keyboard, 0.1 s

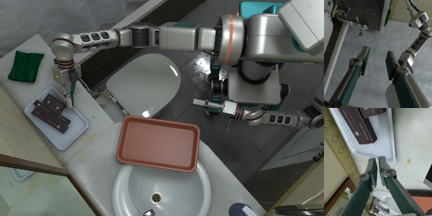R -396 1126 375, -7 78 -62, 58 54 61, 6. L 169 1214 400, -96 10 26, -11 -99 0, 34. Camera 1230, 0 95 30, 100 0 0

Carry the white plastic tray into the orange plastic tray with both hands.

R> a5 f6 s3 z2
